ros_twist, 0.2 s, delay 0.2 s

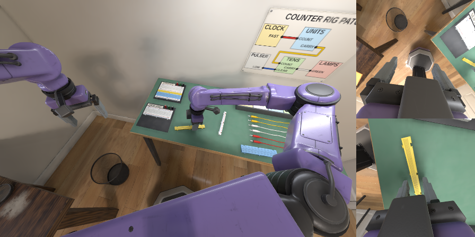R 439 -197 850, 0 0 -100, 98 -19 0, 38. L 460 220 1046, 0 0 -100, 10 -100 0, 94. Camera 120 -19 1419, 55 -15 -82, -27 -96 0

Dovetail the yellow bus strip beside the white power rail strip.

right_twist: {linear: {x: -0.001, y: -0.004, z: -0.026}, angular: {x: 0.00, y: 0.00, z: 0.00}}
right_gripper: {position: 0.038}
left_twist: {linear: {x: 0.000, y: 0.000, z: 0.000}, angular: {x: 0.00, y: 0.00, z: 0.00}}
left_gripper: {position: 0.094}
